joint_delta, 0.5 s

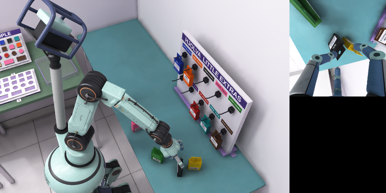R joints 41 4 118 21 32 -27, 363 -286 960, 31 -16 -94, 82 -45 35, 63, tips 0 -10 147, 47 27 147, -47 27 147. Torso joints 185. Base. Camera -35 -839 2231, 26 59 -76, 91 -42 -2

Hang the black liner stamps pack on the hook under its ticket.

R499505500492500514499i500500500m500500500 B500500500
